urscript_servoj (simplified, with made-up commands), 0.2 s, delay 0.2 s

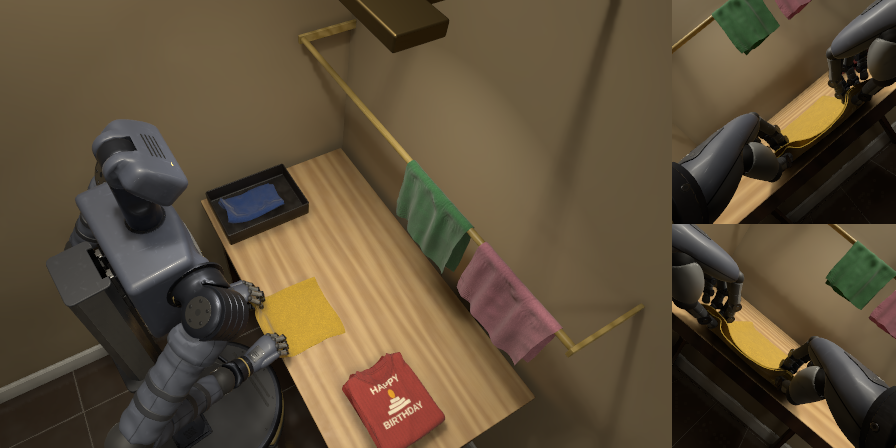R joints -56 10 -13 110 28 21 -28, 225 -161 835, 56 7 -83, 82 10 56, 0, tips 16 44 122, 21 58 125, 5 58 124, -13 54 122, -28 55 109. L joints -34 15 -46 104 -102 -28 96, 246 -17 836, 51 -21 -83, -77 31 -56, 0, tips 16 -42 122, 22 -57 125, 4 -58 124, -12 -54 121, -28 -56 109. Torso joints 836. Base. Camera -33 -696 2248, 38 45 -81, 80 -60 4
right: servoj([-0.9821, 0.1711, -0.2183, 1.9162, 0.4857, 0.3604, -0.4964])
right: rq_move(255)
right: set_thumb([0.016, 0.044, 0.122])
right: set_index([0.021, 0.058, 0.125])
right: set_middle([0.005, 0.058, 0.124])
right: set_ring([-0.013, 0.054, 0.122])
right: set_little([-0.028, 0.055, 0.109])
left: servoj([-0.5970, 0.2688, -0.8114, 1.8147, -1.7733, -0.4918, 1.6765])
left: rq_move(254)
left: set_thumb([0.016, -0.042, 0.122])
left: set_index([0.022, -0.057, 0.125])
left: set_middle([0.004, -0.058, 0.124])
left: set_ring([-0.012, -0.054, 0.121])
left: set_little([-0.028, -0.056, 0.109])
set_torso([0.836])
set_base([0.000, 0.000, 0.0000])

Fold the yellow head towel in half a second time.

right: servoj([-0.9988, 0.1376, -0.1778, 1.9940, 0.4962, 0.2279, -0.5251])
right: set_thumb([0.017, 0.052, 0.118])
right: set_index([0.020, 0.050, 0.122])
right: set_middle([0.005, 0.055, 0.123])
left: servoj([-0.6503, 0.2115, -0.7312, 1.8821, -1.5898, -0.3904, 1.4349])
left: rq_move(255)
left: set_thumb([0.017, -0.052, 0.118])
left: set_index([0.021, -0.050, 0.122])
left: set_middle([0.004, -0.057, 0.123])
left: set_little([-0.028, -0.057, 0.109])
set_base([0.000, 0.000, -0.0002])
